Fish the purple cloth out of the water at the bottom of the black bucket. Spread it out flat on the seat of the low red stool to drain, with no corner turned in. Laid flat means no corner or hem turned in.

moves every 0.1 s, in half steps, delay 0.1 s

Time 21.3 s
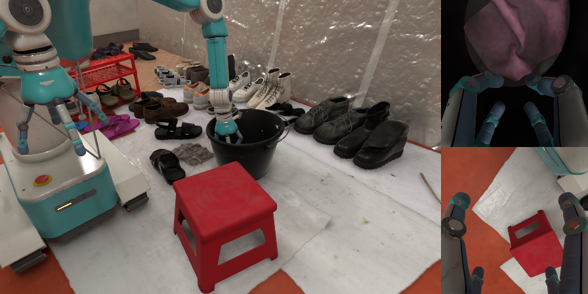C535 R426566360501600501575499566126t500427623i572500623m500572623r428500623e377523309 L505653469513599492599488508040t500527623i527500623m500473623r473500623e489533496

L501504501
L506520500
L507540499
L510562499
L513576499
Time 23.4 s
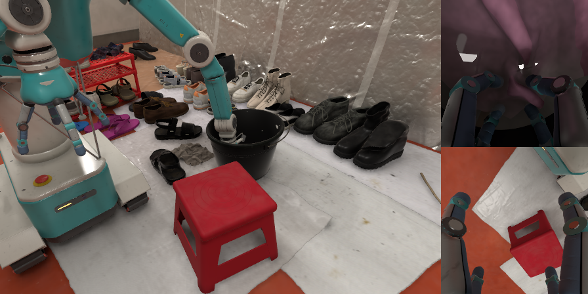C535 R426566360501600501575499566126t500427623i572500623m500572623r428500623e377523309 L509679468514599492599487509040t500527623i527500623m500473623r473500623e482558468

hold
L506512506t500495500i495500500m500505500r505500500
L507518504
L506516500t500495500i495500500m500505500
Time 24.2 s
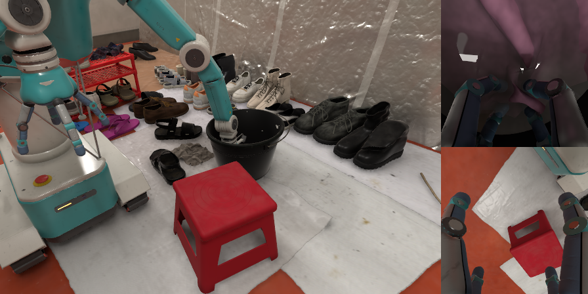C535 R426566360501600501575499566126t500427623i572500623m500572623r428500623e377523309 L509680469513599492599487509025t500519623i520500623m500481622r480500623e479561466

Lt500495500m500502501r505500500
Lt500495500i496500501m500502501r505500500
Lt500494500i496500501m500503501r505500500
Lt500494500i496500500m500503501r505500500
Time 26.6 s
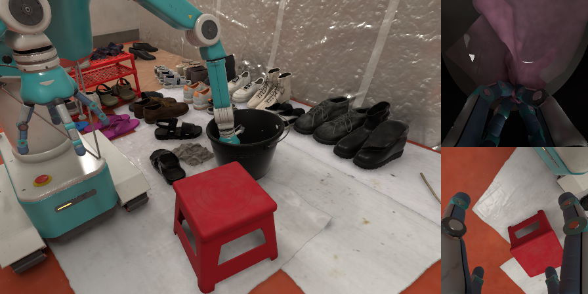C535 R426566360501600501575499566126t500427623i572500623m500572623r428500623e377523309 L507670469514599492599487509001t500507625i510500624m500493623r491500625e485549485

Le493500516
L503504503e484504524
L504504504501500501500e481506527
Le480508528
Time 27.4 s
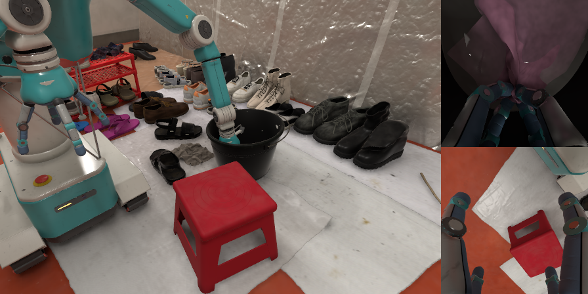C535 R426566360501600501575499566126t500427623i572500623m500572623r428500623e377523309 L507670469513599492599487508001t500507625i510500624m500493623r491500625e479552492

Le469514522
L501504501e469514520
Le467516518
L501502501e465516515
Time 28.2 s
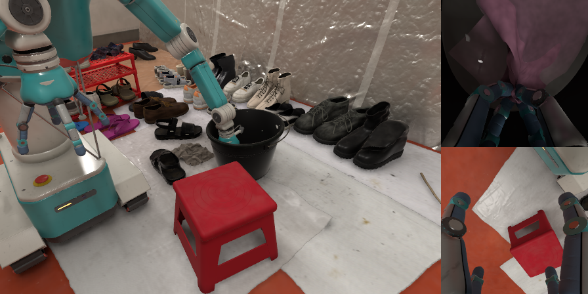C535 R426566360501600501575499566126t500427623i572500623m500572623r428500623e377523309 L507670469513599492599487508001t500507625i510500624m500493623r491500625e464560497

L500502500e462522501
Le462522498
L500504500e463522491
Rt500502500i498500500m500498500r502500500 L500502500501500501500e463522488
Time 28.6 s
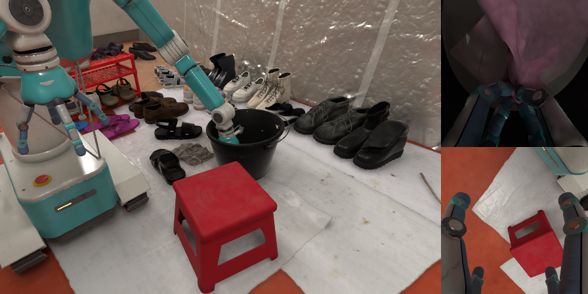C535 R426566360501600501575499566126t500427623i572500623m500572623r428500623e377523309 L507670469514599492599487508001t500507625i510500624m500493623r491500625e456566496

Rt500511500i489500500m500489500r511500500 L497484503e467510510
Rt500512500i488500500m500488500r512500500 L494462503e471490537
Rt500510499i489500499m500489499r511500499 L491436506e473474558
Rt500507499i490500499m500490499r510500499 L491416506e473464569
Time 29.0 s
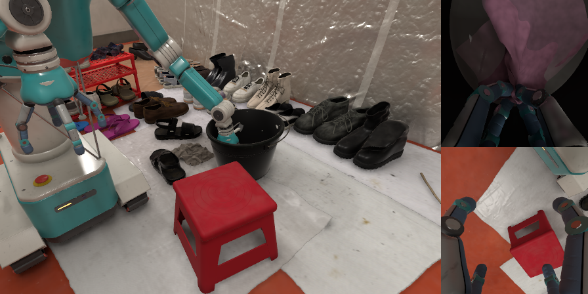C535 R426566360501600501575499566113t500437624i563500624m500563624r437500624e377522309 L507666469513599493599487508001t500507625i510500624m500493623r491500625e450568497

Rt500506500i489500500m500489500r511500500 L490406507e474460571
Rt500505500i488500500m500488500r512500500 L489406508e477458562
Rt500506500i488500500m500488500r512500500 L489404506497500500500e480454556
Rt500507500i488500500m500488500r512500500 L489404503e484454552
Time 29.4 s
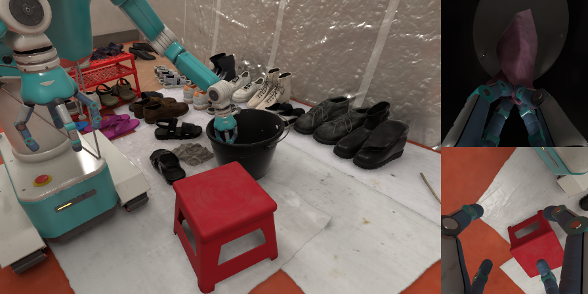C535 R426566360501600501575499566092t500445623i551500623m500551623r449500623e377523309 L504646471514599493599487508001t500507625i510500624m500493623r491500625e445560511

Rt500508500i488500500m500488500r512500500 L489404500499498501500e491456545
Rt500509500i488500500m500488500r512500500 L489402497500496503500e497458537
Rt500509500i488500500m500488500r512500500 L490398490501494504500e505462528
Rt500512500i488500500m500488500r512500500 L490396482501494507500e515466521
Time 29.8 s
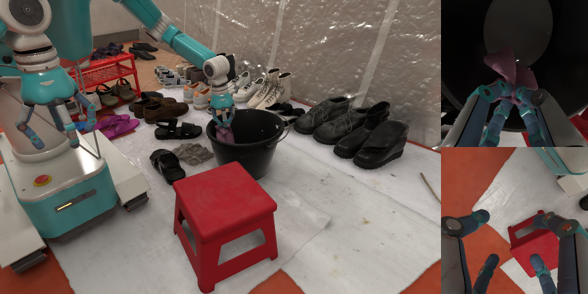C535 R426566360501600501575499566069t500454623i537500623m500537623r463500623e377522309 L501624471513599493599488510001t500507625i510500624m500493623r491500625e442550521

R499502501503504497500t500512500i495500500m500495500r505500500 L492398477503492509500e524468516
R497504500507510493500t500512500i495500500m500495500r505500500 L492398477503492509500e530470510
R494510500514518489500t500506500i498500500m500498500r502500500 L490396476501492507500e534472506
R493512501518522485500t500503499i491500498m500491498r509500498 L490398476501492507500e538474502
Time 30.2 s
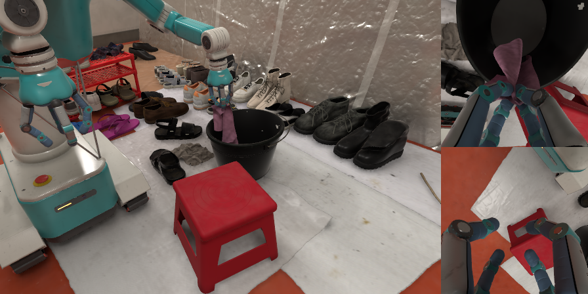C535 R426567360503600503577495564045t500468623i527500623m500527623r473500623e375524308 L499601467508600495599492515001t500507625i510500624m500493623r491500625e447543524

R493514501521524482500t500505500i498500500m500498500r502500500 L490398476501492507500
R493514501523526483500t500504499i495500498m500495498r505500498 L490396473501492507500e562448498
R492514500523526483500t500500501i502500501m500502501r498500501 L488400465504492507500e581414502
R492514500521524482500t500501501 L479410453503490509500e588398492
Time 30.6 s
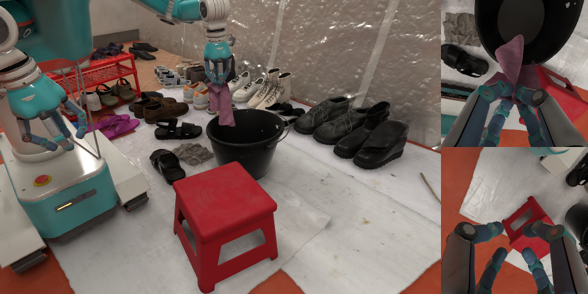C535 R425570360517597517585477547035t500474623i522500623m500522623r478500623e364532303 L496578462504600497598497520001t500507625i510500624m500493623r491500625e457536525

R493514501520524483500i503500501m500503501r497500501 L468428436501490507500e585430469
R493514501521526485500t500502500 L461448421500490503500e584468445
R493514501523526483500 L457468411499490501500
R491514503521524482500 L455482406499490501500
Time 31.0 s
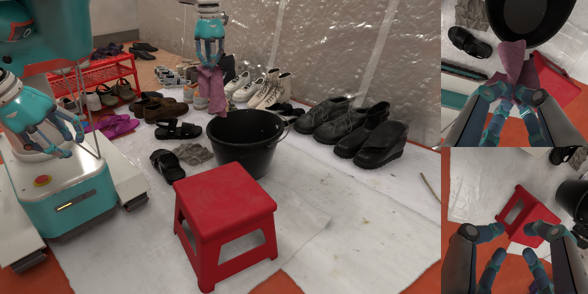C535 R423573360534590528588460525036t500475624i524500623m500524623r476500623e352540301 L489562448500600500596500527001t500507625i510500624m500493623r491500625e474521519

R494514503518522485500 L460490416499490501500
R493512501516518487500 L467494432499492501500
R494508503514516489500 L468496439499492501500
R494510503514516489500 L469496440499492501500
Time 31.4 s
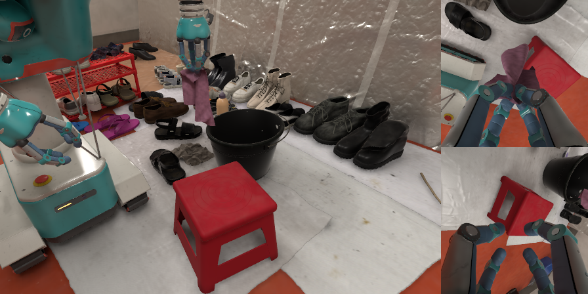C535 R422575360549581533585447503036t500475623i525500623m500525623r475500623e339548303 L480560430500600500594500533001t500507625i510500624m500493623r491500625e491512503

R496510501514518489500 L471498439499494501500
R496510501514518489500 L469498438499494501500
R494512503517520486500 L464498432499494501500e532540387
R491514503518522485500 L461500426499492499500e531518380
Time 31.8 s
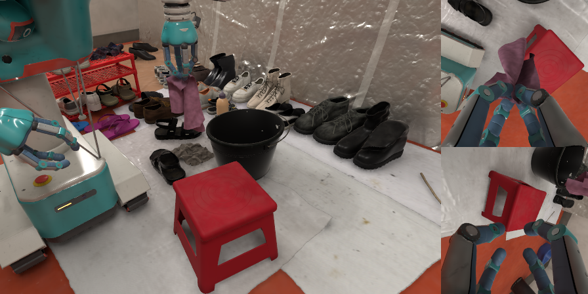C535 R421577360560572535579441486036t500475623i525500623m500525623r475500623e330554306 L473559417499600500592500538001t500507625i510500624m500493623r491500625e499518485

R491514503520524483500 L461502421499492499500e522514374
R493514504521526482500 L461504421499492501500e514506377
R493516504521526482500 L460504422499492501500e505500380
R493516504521524482500 L460504422500492500500e499490383
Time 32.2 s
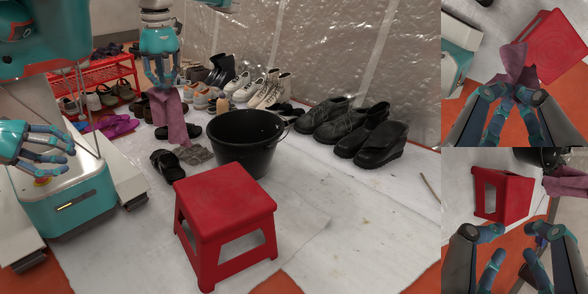C535 R420580360574558533567435463036t500475623i525500623m500525623r475500623e316563315 L464560400500600500590500544001t500507625i510500624m500493623r491500625e504520461

R499516504518524485500 L464504429500492500500e491494394
R504518507518520487500 L468502436497492500500e484506409
R514516509511512492500 L474500447499494501500e485500425
R520514509 L478498457500496500500e488484436
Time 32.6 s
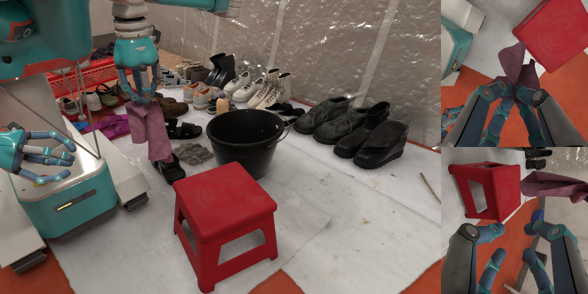C535 R420584361586544527551436443036t500475623i525500623m500525623r475500623e306570328 L456560384500600500587500549001t500507625i510500624m500493623r491500625e503520440

R517506509 L483498469499496499500e489484449
R507502504500500500500 L487500476
L493500487499498501500
hold
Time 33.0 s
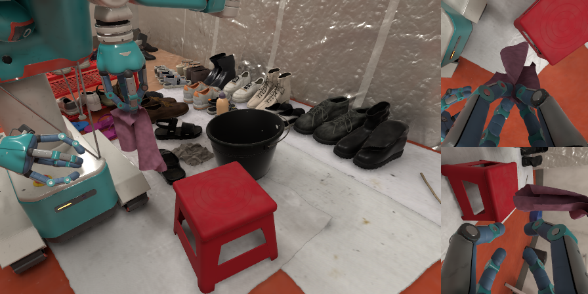C535 R423586362587542526549436441036t500475623i525500623m500525623r475500623e308572331 L452560376500600500586500552001t500507625i510500624m500493623r491500625e501518431

hold
L501500501
hold
hold
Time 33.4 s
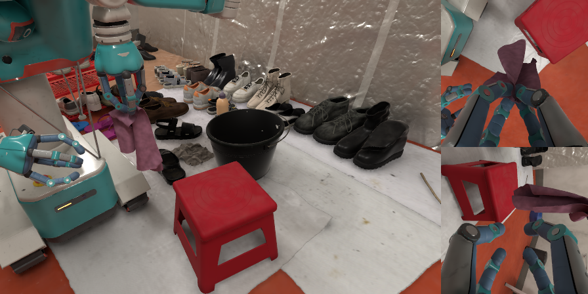C535 R423586362587542526549436441036t500475623i525500623m500525623r475500623e308572331 L452560375500600499585501552001t500507625i510500624m500493623r491500625e501518430

hold
hold
hold
hold
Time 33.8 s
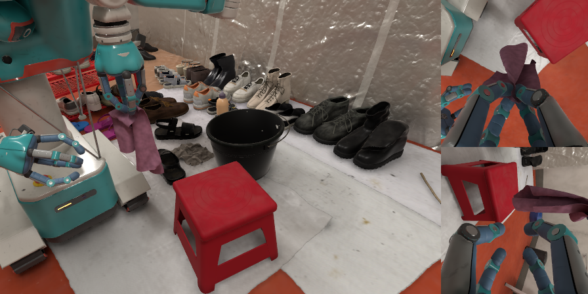C535 R423586362587542526549436441036t500475623i525500623m500525623r475500623e308572331 L452560375500600499585501552001t500507625i510500624m500493623r491500625e501518430

hold
hold
hold
hold
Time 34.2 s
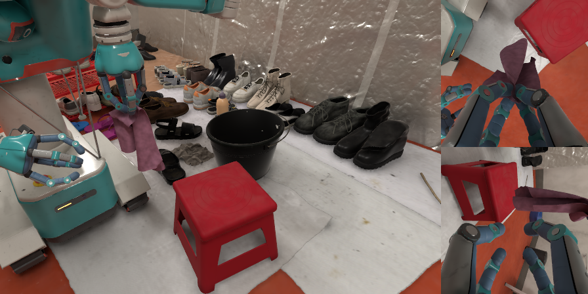C535 R423586362587542526549436441036t500475623i525500623m500525623r475500623e308572331 L452560375500600499585501552001t500507625i510500624m500493623r491500625e501518430

hold
hold
hold
hold
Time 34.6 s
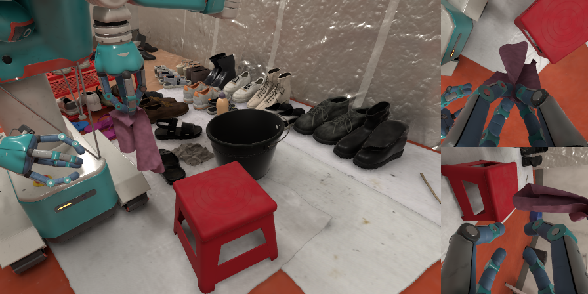C535 R423586362587542526549436441036t500475623i525500623m500525623r475500623e308572331 L452560375500600499585501552001t500507625i510500624m500493623r491500625e501518430

hold
hold
hold
hold
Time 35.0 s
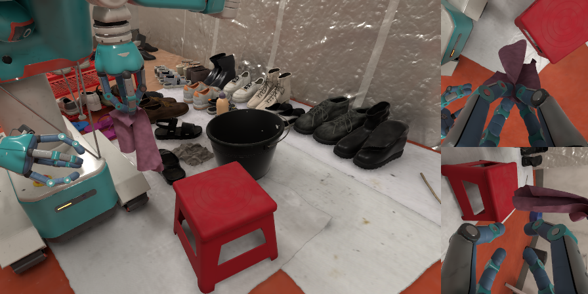C535 R423586362587542526549436441036t500475623i525500623m500525623r475500623e308572331 L452560375500600499585501552001t500507625i510500624m500493623r491500625e501518430

hold
hold
hold
hold
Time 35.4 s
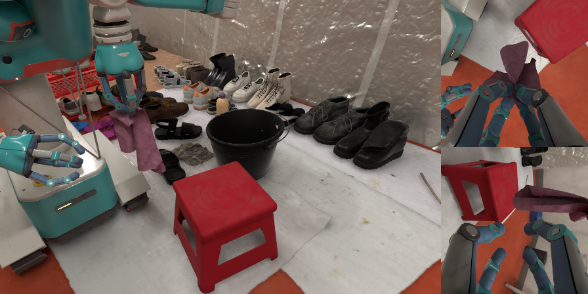C535 R423586362587542526549436441036t500475623i525500623m500525623r475500623e308572331 L452560375500600499585501552001t500507625i510500624m500493623r491500625e501518430

hold
hold
hold
hold
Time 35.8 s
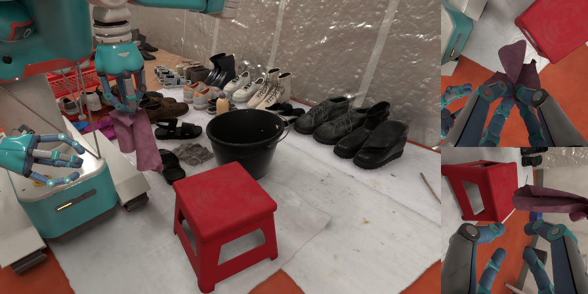C535 R423586362587542526549436441036t500475623i525500623m500525623r475500623e308572331 L452560375500600499585501552001t500507625i510500624m500493623r491500625e501518430

hold
hold
hold
hold
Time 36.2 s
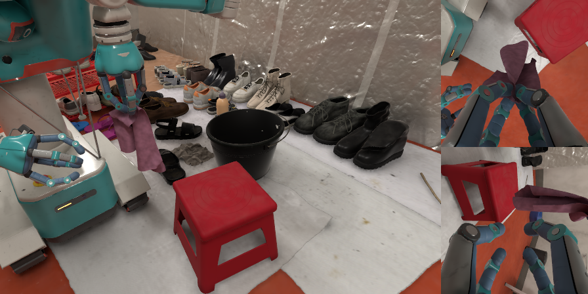C535 R423586362587542526549436441036t500475623i525500623m500525623r475500623e308572331 L452560375500600499585501552001t500507625i510500624m500493623r491500625e501518430

hold
hold
hold
hold
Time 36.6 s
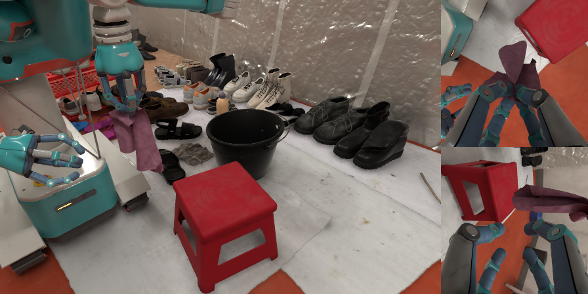C535 R423586362587542526549436441036t500475623i525500623m500525623r475500623e308572331 L452560375500600499585501552001t500507625i510500624m500493623r491500625e501518430

hold
hold
hold
hold
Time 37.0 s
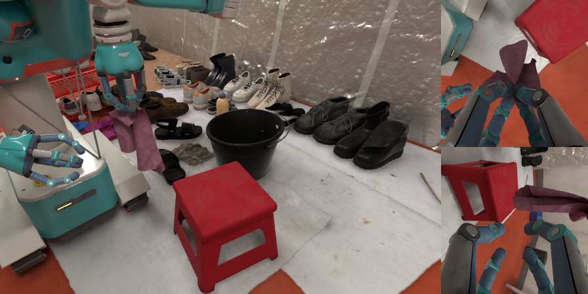C535 R423586362587542526549436441036t500475623i525500623m500525623r475500623e308572331 L452560375500600499585501552001t500507625i510500624m500493623r491500625e501518430

hold
hold
L501500501500496500500
L501500501500492500500
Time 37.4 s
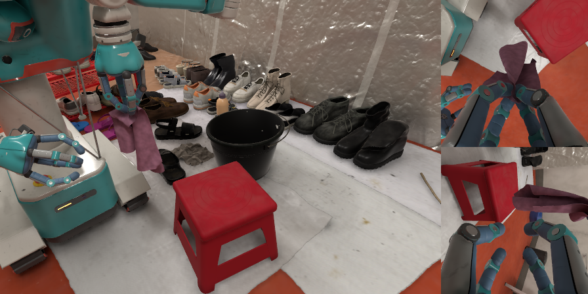C535 R423586362587542526549436441036t500475623i525500623m500525623r475500623e308572331 L452560375500600499585501552001t500507625i510500624m500493623r491500625e501518430

L499500501500484500500
L499500501500476500500
L501500501500470500500
L501498501500466500500
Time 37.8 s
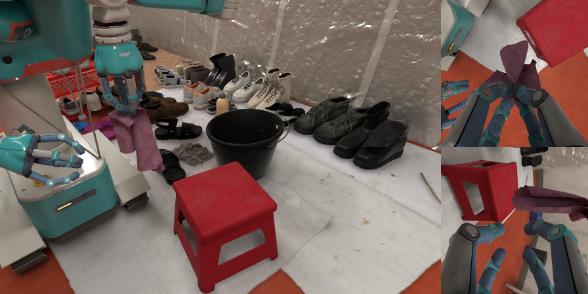C535 R423586362587542526549436441036t500475623i525500623m500525623r475500623e308572331 L452560375500600500579500562001t500507625i510500624m500493623r491500625e501518430

L500498503500464500500
L499500501500466500500
R507498504500502494500 L500500500500466500500
R514496506503504489500 L501498501500464500500
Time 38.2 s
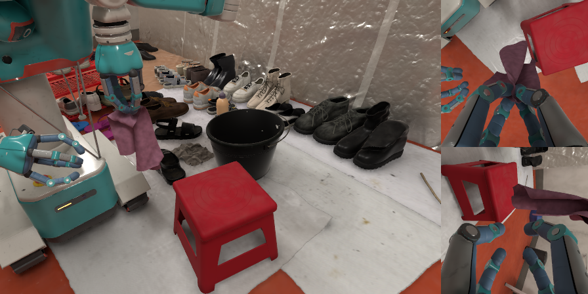C535 R423585362587542526549436441036t500475623i525500623m500525623r475500623e308573332 L452560375500600500558500582000t500507625i510500624m500493622r491500625e500519430

R523494509504506484500 L501498501500464500500
R527492510504508482500 L501500501500466500500e499488490
R530492510504508479500 L500500503500470500500e501476490
R528492512504506479500 L500498503500474500500
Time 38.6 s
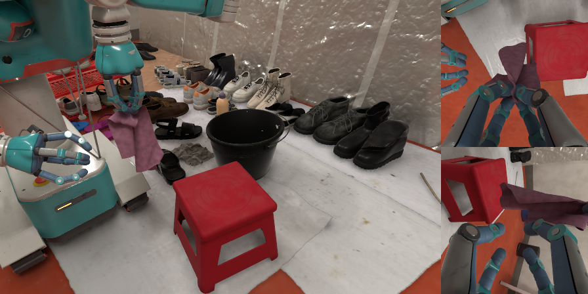C535 R427584363592532523539433437036t500475623i525500623m500525623r475500623e309575337 L452560375500600500537500593000t500507625i510500624m500493622r491500625e500519430

R523494509504506482500 L501500501500480500500
R517494506503504486500 L501500501499488501500
R510496504501502493500
hold
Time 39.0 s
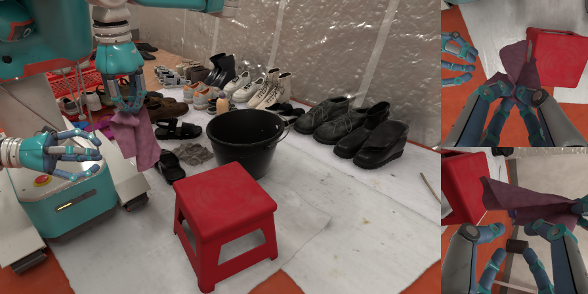C535 R432583365596518520527430434036t500475623i525500623m500525623r475500623e310577343 L452560375500600500522500597000t500507625i510500624m500493622r491500625e501517430

L500500500500500500500
hold
hold
L500498503
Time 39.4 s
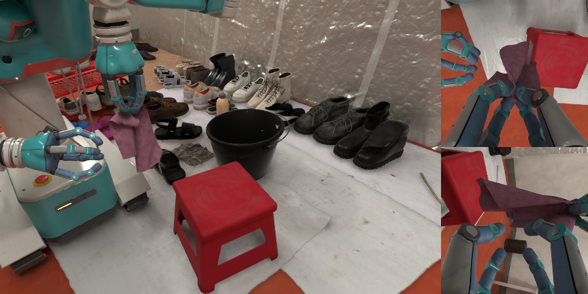C535 R433582365596517520526430433036t500475623i525500623m500525623r475500623e311577344 L452560375500600500522500598000t500507625i510500624m500493622r491500625e501517430

hold
hold
hold
hold
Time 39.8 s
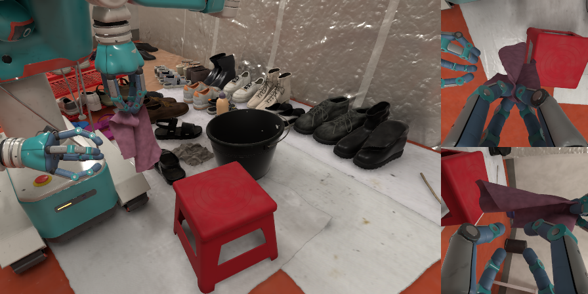C535 R433582365596518520526430433036t500475623i525500623m500525623r475500623e311577344 L452560375500600500522500598000t500507625i510500624m500493622r491500625e501517430

hold
hold
hold
hold
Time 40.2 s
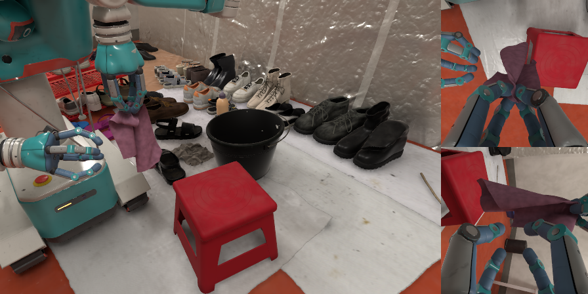C535 R433582365596518520526430434036t500475623i525500623m500525623r475500623e311577344 L452560375500600500522500598000t500507625i510500624m500493622r491500625e501517430

hold
hold
hold
hold
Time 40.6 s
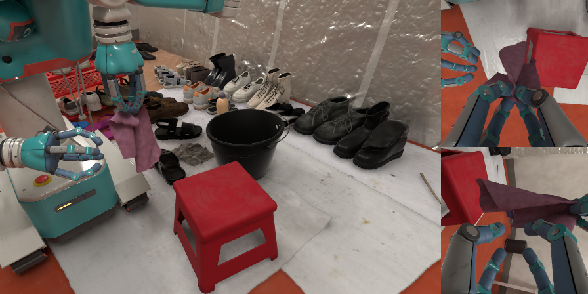C535 R433582365596518520526430434036t500475623i525500623m500525623r475500623e311577344 L452560375500600500522500598000t500507625i510500624m500493622r491500625e501517430

hold
hold
hold
hold
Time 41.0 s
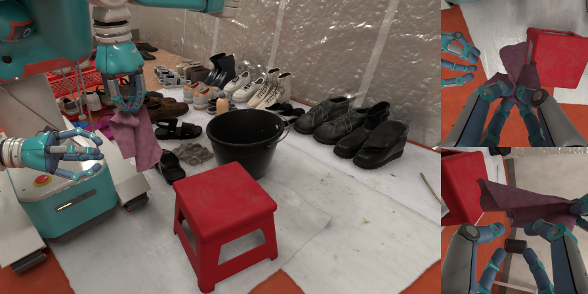C535 R433582365596518520526430434036t500475623i525500623m500525623r475500623e311577344 L452560375500600500522500598000t500507625i510500624m500493622r491500625e501517430

hold
hold
hold
hold
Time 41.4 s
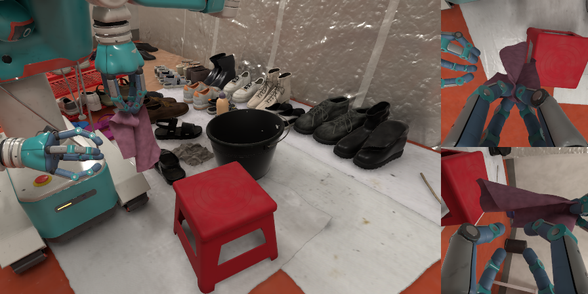C535 R433582365596518520526430434036t500475623i525500623m500525623r475500623e311577344 L452560375500600500522500598000t500507625i510500624m500493622r491500625e501517430

hold
hold
hold
hold
